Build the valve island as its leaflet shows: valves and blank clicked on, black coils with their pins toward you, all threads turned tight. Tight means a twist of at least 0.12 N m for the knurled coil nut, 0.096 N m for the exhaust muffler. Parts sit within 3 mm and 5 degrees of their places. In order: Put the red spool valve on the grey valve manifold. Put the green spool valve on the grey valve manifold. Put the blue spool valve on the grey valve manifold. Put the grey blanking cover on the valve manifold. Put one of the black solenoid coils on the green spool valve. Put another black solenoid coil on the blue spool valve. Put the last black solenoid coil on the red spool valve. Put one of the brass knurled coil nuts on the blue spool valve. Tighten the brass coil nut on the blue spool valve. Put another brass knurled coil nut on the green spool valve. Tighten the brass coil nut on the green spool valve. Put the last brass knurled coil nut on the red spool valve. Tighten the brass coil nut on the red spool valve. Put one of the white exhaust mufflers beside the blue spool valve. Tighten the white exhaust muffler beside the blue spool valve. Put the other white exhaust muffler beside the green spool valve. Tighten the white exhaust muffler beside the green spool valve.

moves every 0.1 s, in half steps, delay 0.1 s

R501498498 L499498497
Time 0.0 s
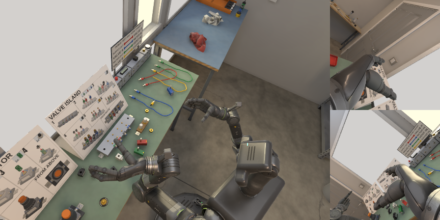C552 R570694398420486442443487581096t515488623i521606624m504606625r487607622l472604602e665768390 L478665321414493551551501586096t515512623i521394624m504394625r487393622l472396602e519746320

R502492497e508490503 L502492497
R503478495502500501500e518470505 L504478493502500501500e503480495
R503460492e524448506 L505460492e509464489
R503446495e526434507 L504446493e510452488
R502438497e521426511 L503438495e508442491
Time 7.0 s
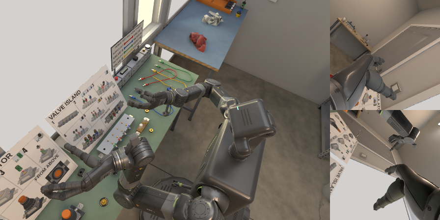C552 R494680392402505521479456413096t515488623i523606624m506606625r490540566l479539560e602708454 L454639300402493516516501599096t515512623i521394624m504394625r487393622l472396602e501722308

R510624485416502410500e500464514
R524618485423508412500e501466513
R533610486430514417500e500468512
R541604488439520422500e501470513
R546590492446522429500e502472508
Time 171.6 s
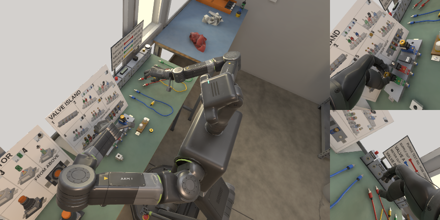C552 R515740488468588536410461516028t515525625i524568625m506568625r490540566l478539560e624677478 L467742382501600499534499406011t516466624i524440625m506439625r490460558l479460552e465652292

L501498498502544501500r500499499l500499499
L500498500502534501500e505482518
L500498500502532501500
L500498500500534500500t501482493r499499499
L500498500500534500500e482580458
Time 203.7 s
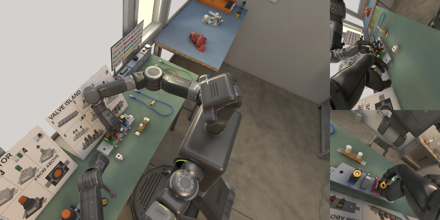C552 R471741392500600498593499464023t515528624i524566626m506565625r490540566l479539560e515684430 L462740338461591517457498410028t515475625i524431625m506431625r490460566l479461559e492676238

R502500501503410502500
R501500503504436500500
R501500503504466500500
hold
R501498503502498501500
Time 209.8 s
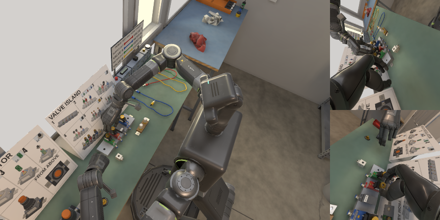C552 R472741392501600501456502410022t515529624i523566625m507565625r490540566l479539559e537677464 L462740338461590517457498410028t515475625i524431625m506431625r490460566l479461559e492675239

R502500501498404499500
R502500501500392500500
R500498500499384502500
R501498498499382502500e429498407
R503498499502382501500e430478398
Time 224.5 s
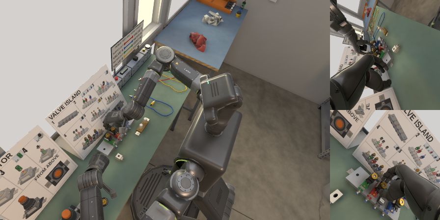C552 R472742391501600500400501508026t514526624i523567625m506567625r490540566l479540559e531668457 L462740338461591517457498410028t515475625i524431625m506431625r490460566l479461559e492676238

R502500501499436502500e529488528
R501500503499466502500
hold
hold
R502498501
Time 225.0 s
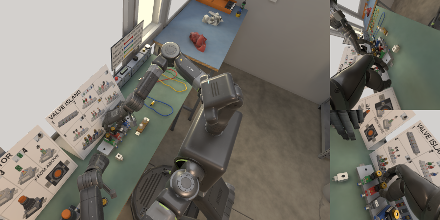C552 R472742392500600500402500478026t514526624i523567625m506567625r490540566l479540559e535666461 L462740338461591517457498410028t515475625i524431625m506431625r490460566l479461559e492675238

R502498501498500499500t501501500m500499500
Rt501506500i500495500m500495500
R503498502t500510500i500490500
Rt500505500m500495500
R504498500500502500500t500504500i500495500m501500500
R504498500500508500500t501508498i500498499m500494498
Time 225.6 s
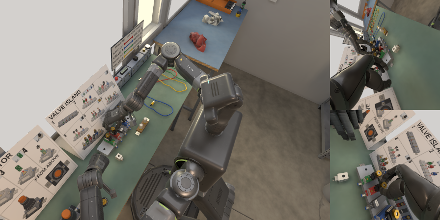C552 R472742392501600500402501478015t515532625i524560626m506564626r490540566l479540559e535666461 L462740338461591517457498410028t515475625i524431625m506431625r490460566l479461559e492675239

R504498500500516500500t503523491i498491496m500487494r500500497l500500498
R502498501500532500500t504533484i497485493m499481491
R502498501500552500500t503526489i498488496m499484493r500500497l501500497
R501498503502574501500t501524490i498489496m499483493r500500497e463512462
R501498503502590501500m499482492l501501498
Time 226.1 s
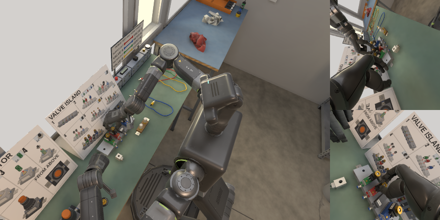C552 R472742391501600499400501506008t517537623i523556624m506564626r490540563l479540557e531669457 L462740338461591517457498410028t515475625i524431625m506431625r490460566l479461559e492675238

R500498504502598501500t501527487i498489495m499480490r500500497l500500498e446514432
R501498506500600500500t503530485i498488495m498478489r500500497l500500498
R502498508501602498500t505534482i498488495m497476488l500500498e454522427
R502498508501604498500t507533482i498492496m497475487r500501497l500501498
R503498509501592498500t508533483i499498499l500501498
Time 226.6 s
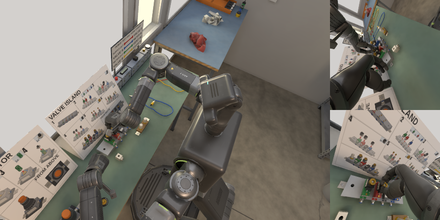C552 R471742391499600499444501583004t510537623i523548621m512565626r490540559l479540553e519674440 L461740337461591517457498410028t515475625i524431625m506431625r490460566l479461559e491676239

R505500508501574498500t510529486i500503502m493479490e478516450
R508500510501548498500t512526488i500506502m493479490r500501499l500501499e486498467
R511500509502524497500t506518492i499500500m493480491l500501499
Rt502517493i499495499m496481493r500501499
Rt501520491i498493497m498482493r499501499
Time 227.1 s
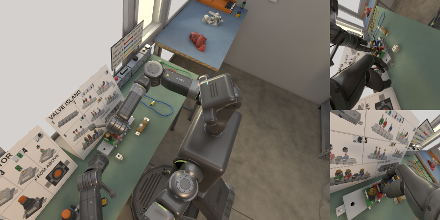C552 R470741391498600499478500598001t517542622i523552623m507564625r490541557l478542551e516676433 L461740338461591517457498410028t515475625i524431625m506431625r490460566l479461559e491676239

Rt502523490i498493497r499502499
R509508504499500497500t501516493i499496498m499489496r500501500
Rt500505498i500498500m499497499r501500500
Rt500499500i500501500m500501500r501499500
Rt500498500r500499500
Rt500498500i500503500m500502500
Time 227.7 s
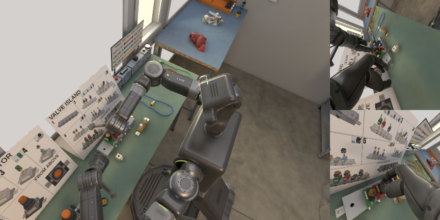C552 R470741391499600499479500598003t517540622i523552623m507565626r490542556l478542551e516676433 L461740338461591517457498410028t515475625i524431625m506431625r490460566l479461559e491676239

Rt500497500i500503500m500502499
Rt499490501i501510501m500506499r500499502l500499501
R509508504t498485502i501516502m500506499r500498503l500498504
Rt497482503i501518503m500503500r500499506l501497504
Rt497485502i499514502m499499500l501499505
R501498498500496500500t499496501i499503501m499497501r500500503
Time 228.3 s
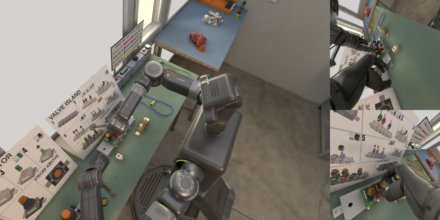C552 R472742392500600500478500598034t515522624i524572625m506570625r490540562l479539556e516676433 L462740338461591517457498410028t515475625i524431625m506431625r490460566l479461559e491676239

R501496498500482500500t500502500i500497500r500500502l500500503
R503494499500462500500t501505500m500499500r500500502
R503496502500430500500i500497500r500500502l500500502
R503496502500402500500r500500502e532466564
R506498502498386499500
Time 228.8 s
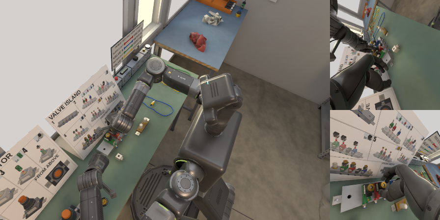C552 R471742392500600500438500579027t515526624i524568626m506568625r490540565l479539559e520672441 L461740338461591517457498410028t515475625i524431625m506431625r490460566l479461559e491676239

R504496500498384499500e552468579
R504498500499382502500
R504498500499388502500e559480571
R504500500499406502500
R503500502497430501500
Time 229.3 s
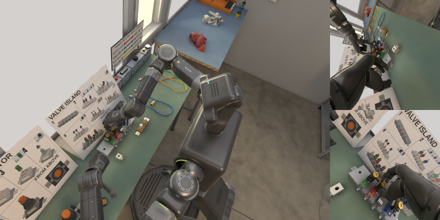C552 R472742392501600501400501495027t515526625i524567626m506568625r490540565l479539559e533666459 L462740338461591517457498410028t515475625i524431625m506431625r490460566l479461559e492676238

R502500501497462501500
hold
R502498501
R502498501500500500500
hold
Rt500501500i500499500
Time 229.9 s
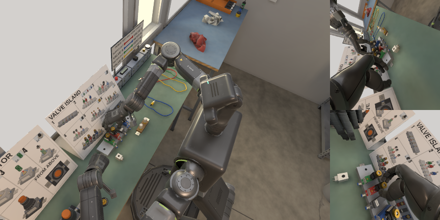C552 R472742392501600500402501478027t515526625i523567626m506568625r490540565l479539559e535666461 L462740338461591517457498410028t515475625i524431625m506431625r490460566l479461559e492676238

Rt500506500i500495500m500494500
R502498501499498502500t500508500i500495500m500489500
Rt500505500i500494500m500495500
R503498502500500500500t500505500i500494500m500501500
R503498502500508500500t500508498i500496499m500494498
R503498502500516500500t502522491i498490496m499486494r500501498l500500498
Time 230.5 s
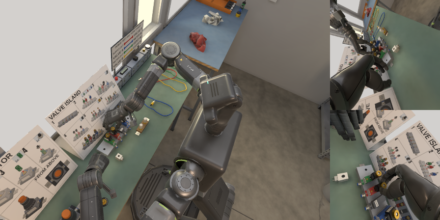C552 R472742392500600500402500478014t515533625i524560626m506564626r490540565l479539559e535666461 L461740338461591517457498410028t515475625i524431625m506431625r490460566l479461559e492676238

R502500501500534500500t503527488i498487494m499482492r500500497e484506485
R502498501500552500500t503525489i498488495l501500497
R501498503500572500500t504528488i498487495m499481492r500500497e462510459
R501498503502590501500t506531485i497487495m499479490r500500497l501501498
R499498502502598501500t508535482i497485494m499477489l500500498e446516432
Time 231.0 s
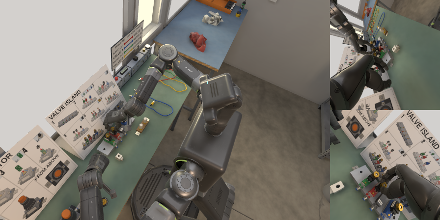C552 R472742391500600499402500520009t512536624i524557624m506563626r491540562l479540556e528669454 L462740338461591517457498410028t515475625i524431625m506431625r490460566l479461559e492676238

R498498503500602500500t510536481m499476488r499500497l500500498
R500498504501602498500t513535482i497489495l500500498e454522427
R501498506501602498500t517532485i497494497m497479490r500501497l500501498
R505498508501590498500t518528488i498499499m499480491r500501498l500501498
R503498509501576498500t513524490i499505502m501481491l500501498e478516450
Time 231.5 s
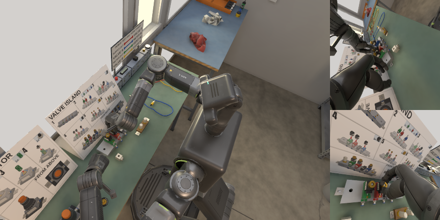C552 R471742391500600500451500587004t510538623i523549621m504565627r490540558l478541553e517675437 L461740337461591517457498410028t515475625i524431625m506431625r490460566l479461559e491675239

R504500512501550498500t513520491r500501499e486500467
Rt511518492i500505502l500501499
Rt503515494r500502499
Rt500519492i500507503m498477490
Rt500521490m498474487
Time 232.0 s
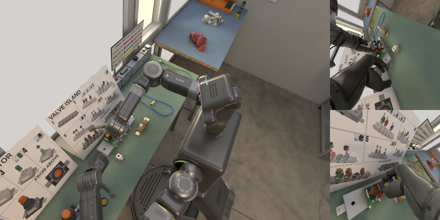C552 R470742390499600500477500597002t517540623i522548621m506567627r490543556l478542551e515675432 L461740338461591517457498410028t515475625i524431625m506431625r490460566l479461559e491676239

Rt501515494i500505502m499481492
Rt501504498i500501500m500494498
Rt502500500m500501500r500499500
Rt501499500m501502500
Rt501499500i501503501m501502500
Rt501499500i501504501m501503500
Rt501494500i502512502m500506499r500500502l500499501
Rt500492501i503519504m499504499r500499502l501498503
Rt499492501i501525506m499502499r500499506l501498506
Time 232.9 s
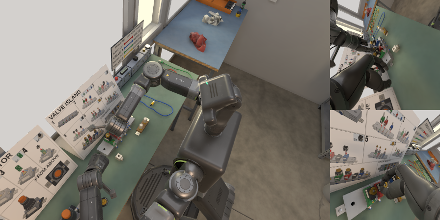C552 R471742390500600499477500597014t517532623i523550619m507573626r490541557l478541552e515675432 L461740337461591517457498410028t515475625i524431625m506431625r490460566l479461559e491676239

Ri501528506m499497499r500499504l500500504
R509500515503498499500t499497500i500529506m500495499l500499503
R508498517503486499500t499498500i500531505m500494499r500500502l500500502
R510500518501466498500i499532505m500494499
R504496505498434499500i500502501r500500502l500500502
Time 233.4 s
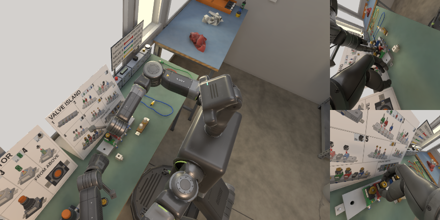C552 R472742392500600500467500595034t515526624i523583626m507568625r491541563l478540558e517674435 L462740338461591517457498410028t515475625i524431625m506431625r490460566l479461559e491676239

R502498497500408500500i501487500m499500500r500500502e527468553
R502498497500394500500i501484499m500501500
R504498498500396500500i500490499r500500502l501500501e544470569
R503500502500412500500
R503500502499434502500i500498500
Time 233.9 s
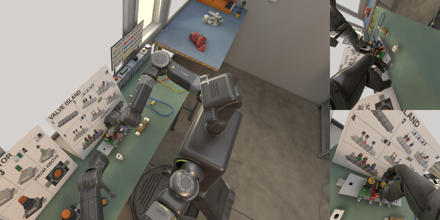C552 R472742392500600501412500547027t515526624i523569625m506568625r491540565l479539559e525668450 L461740338461590517457498410028t515475625i524431625m506431625r490460566l479461559e492676239

R503500502497464501500
hold
hold
hold
hold
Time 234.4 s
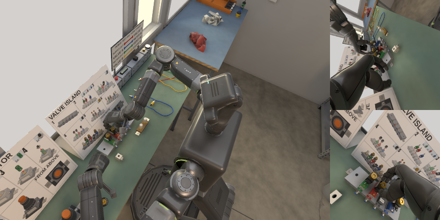C552 R472742392500600500404500526027t515526624i523567625m506568625r491540566l479539560e528668454 L461740338461591517457498410028t515475625i524431625m506431625r490460566l479461559e492676238

Rt500505500i500494500m500494500
Rt500510500i500490500m500489500
Rt501509498i500496499m500496499r500500499l500500499
R502498501502502501500t502521492i498491496m499491495r499500497l500500497
R503498499502510501500t504532484i497485493m499485491
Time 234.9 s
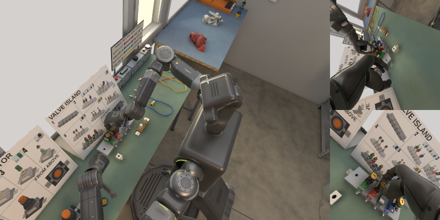C552 R472742392500600500404500527014t515533623i524562625m506562625r490540565l479539558e528668454 L461740338461591517457498410028t515475625i524431625m506431625r490460566l479461559e492676238

R503496499500520500500t504533483i497483493m499484492r500500497
R502496501500536500500t505533484i498482493m499483492r500500497l501500498e480500473
R501496503500554500500l501501498
R501496503500572500500t508532484m499482491r500500497l501501498
R501496503500582500500i496486494l500500498e463520440
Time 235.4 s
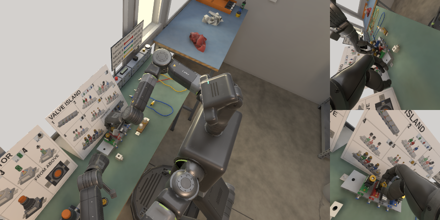C552 R472742391500600500424500565009t511535623i525557623m505563625r490540560l479540555e523670446 L461740337461591517457498410028t515475625i524431625m506431625r490460566l479461559e492675238

R502496504502588501500t511533483i496488495m500481491r500501497l500500498
R504496505502588501500t509534483i496487495m501478490l500500498
R504496505501574498500e476522449
R504498505501556498500t511534483i496485494r500501498l500501498
R506498506501534498500
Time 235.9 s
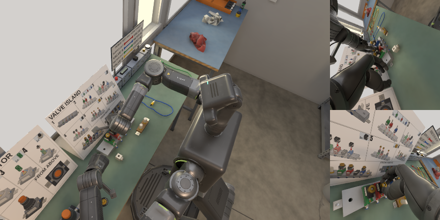C552 R471742391500600501475499597007t507537622i524555624m502562625r490542557l478541552e516675433 L461740338461591517457498410028t515475624i524431625m506431625r490460566l479461559e491675239

Rt515534483r500501499
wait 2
Rt509517494i498493497m502488495 Lt500501500i500499500m500499501
Rt500499500i500499500m501500500
R506498506t500499500i500501500m500501500
Rt500499500i499502500m500502500
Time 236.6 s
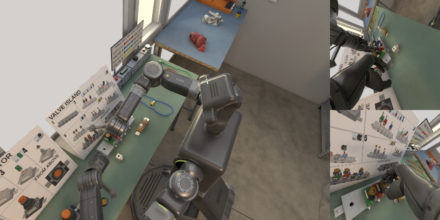C552 R471742391500600501478499598009t507535622i525556624m502562625r490542556l478541551e516676432 L461740338461591517457498410030t515476625i524430625m506430626r490460566l479461559e491675239

Rt501499500i499502500m499502500
Rt501499500i499502500m499503500
Rt504492500i500507500m501507500r500499502l500500502
Rt506490501i499509500m503505500r500498506l500499503
Rt506492501i499509500m503502500l500498506
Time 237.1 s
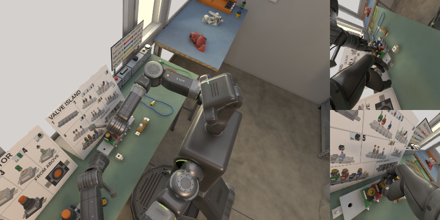C552 R472742392500600501479499598021t509530623i525563625m502568625r490541557l478541552e516676433 L462740338461590517457498410030t515476625i524430625m506430626r490460566l479461559e491675239

Rt504497501i499504500m503499500
R502490501t502500501i500500501m502499500r500500502l500500503e500486500
R503472502r500500502l501500502e499464497
R508460517501494503500r500500502e507450514 L504488505500498500500
R516456541503486509500r500500502e522448543 L506474509
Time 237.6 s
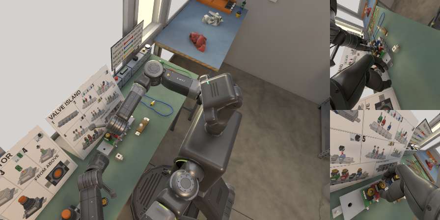C552 R472739392500600501478499598029t514524624i524569626m506568625r490540563l478539558e516670433 L461740338461591517457498410030t515476625i524430625m506430626r490460566l479461559e491675239

R522466576508478517500r500500502l500500501 L517468533505492496500
R521480604511470526500l500500501 L529472569514480490500
R517494621514466533500 L535484601523474486500
R514500626518464535500 L533492614530474486500
R518502626520464535500 L534496620534474484500
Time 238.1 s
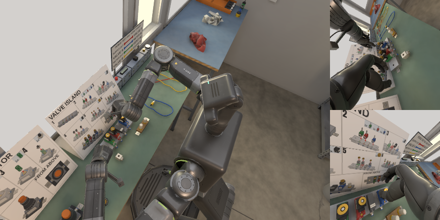C552 R475734415479597508458484589029t514525624i524568626m506568625r490540566l479539559e531663457 L467735353465591521470511405030t515476625i524430625m506430626r490460566l479461559e483676247

R527500624524464530500 L536498621535472482500
R540500622526464522500e628518597 L542498623531470482500
R550498621529464514500e657542597 L550498621524466477500
R560500620530466505500e685564586 L561496618516464475500
R567496617532468499500e697552563 L566494615509462472500
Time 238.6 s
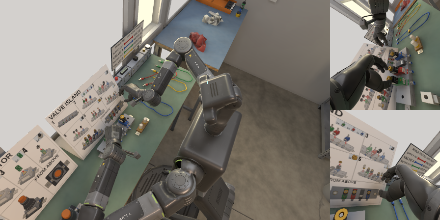C552 R482734446457589517438457566029t514525624i524568626m506568625r490540566l479539559e566670480 L477735383473590535499536407030t515476625i524430625m506430626r490460566l479461559e471697271

R577500612532468492500e699540536 L577498609499458468500
R585496600531470482500 L587498597486456467500
R589496594528472475500 L597496586474454467500
R588496588526474474500 L601496575463454469500
R578502582524474477500 L594500568464458474500
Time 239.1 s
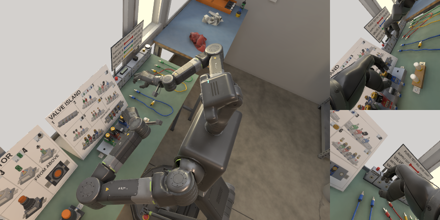C552 R503734473463588529418454535029t514525624i524568626m506568625r490540566l479539559e611675482 L499734408489598519541522411030t515476625i524430625m506430626r490460566l479461559e471711318

R564512575521476483500 L578508563473464480500e554496652
R543522559517482489500 L554518549483474486500e542490601
R522530533510490495500 L528526527492484495500e523488553
R507528512504496498500 L508526510497494498500e507490519
Le500494504
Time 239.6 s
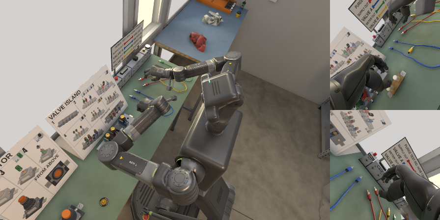C552 R515739488468588536410460516029t514525624i524568626m506568625r490540566l479539559e625677478 L514739420500600499563500422030t515476625i524430625m506430626r490460566l479461559e480709340

L498504499
hold
hold
hold
hold
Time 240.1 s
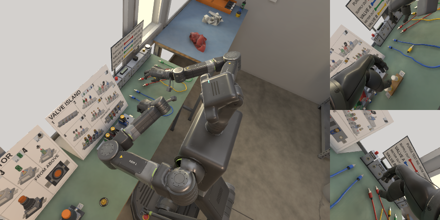C552 R515740488468588536410460516029t514525624i524568626m506568625r490540566l479539559e625677478 L514740420500600499562500422030t515476625i524430625m506430626r490460566l479461559e480709340

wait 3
R498498496 L498498496
R496498495
L498498496
hold
hold
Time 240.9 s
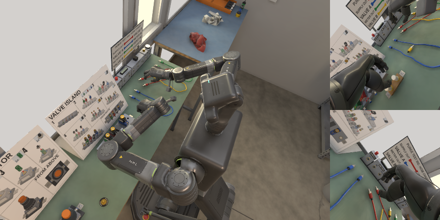C552 R515740487468588536410460516029t514525624i524568626m506568625r490540566l479539559e624677478 L513740419500600499562500422030t515476625i524430625m506430626r490460566l479461559e479709340

L499502497
L501514498
L502528497502498501500
L502540497
L501544498
L501542498
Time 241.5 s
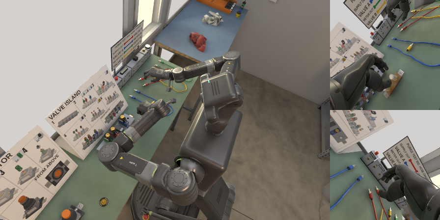C552 R515740487468588536410460516029t514525624i524568626m506568625r490540566l479539559e624677478 L514746419500600500563500422030t515476625i524430625m506430626r490460566l479461559e481713338

L501534498t500497500i500502500m500504500
L499526497t500491500i500508500m500509500
L499518497t500489500i500512500
Lt500495500i500507500m500506499
Lt500496500i500505500m500504500
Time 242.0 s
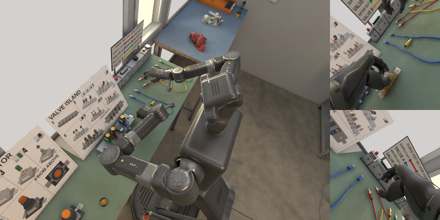C552 R515740487468588536410460516029t514525624i524568626m506568625r490540566l479539559e624677478 L514754419500600500563500422014t515468625i524439626m506438626r490460566l479461559e482716337

Lt501493498i499503499m500504499
Lt501485495i499506498m500507497r500500497l500500498
L500500500t502482493i498508497m500508496l501500497
Lt501486495i499507497m500506496r500500497
Lt501486495i499509497m500508497r500500497l501499497
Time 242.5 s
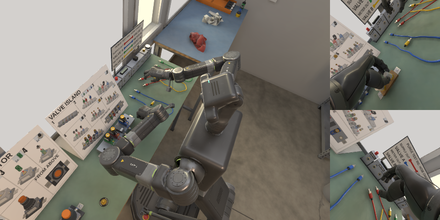C552 R515740487468588536410460516029t514525624i524568626m506568625r490540566l479539559e624677478 L514754419500600500563500422011t516466624i524439626m506440625r490460563l479461557e482716337

L499498497
Lr500500497l500500498
Lr500499497l500500498
hold
L499492497r500499498l500499498e497490505
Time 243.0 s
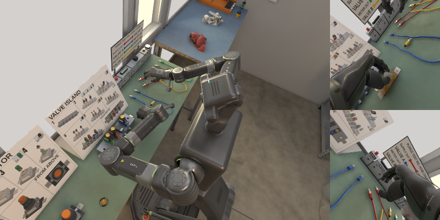C552 R515740487468588536410460516029t514525624i524568626m506568625r490540566l479539559e624677478 L514754419500600500563500422011t515466624i524440625m506441626r490459559l479460553e482716337

L498480499
L494464498501498498500
L488454500503494499500r500499499l500499499
L467452500509486504500
L442456501520474506500
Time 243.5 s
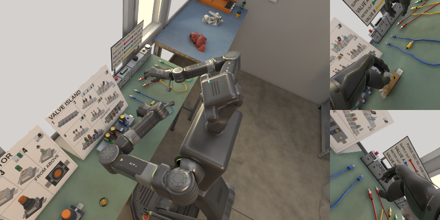C552 R515740487468588536410460516029t514525624i524568626m506568625r490540566l479539559e624677478 L512747420500600502565502424011t515466624i524440625m506441626r490459557l478459552e480712337

L422470502518466505500r500499499
L414486504504462498500e492488497
L416498508490462493500
L431508508484468492500
L453516506486478496500
